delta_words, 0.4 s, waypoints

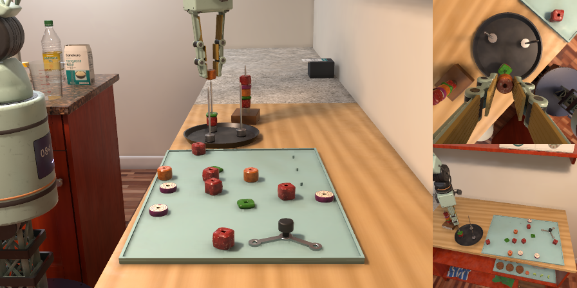R -25 232 1471, 0 100 0, -89 0 -46, 31. Base. Camera 1308, -1 30 95, 100 3 0

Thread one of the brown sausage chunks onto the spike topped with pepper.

R down 53 tipaway 0 close 2 B500500500
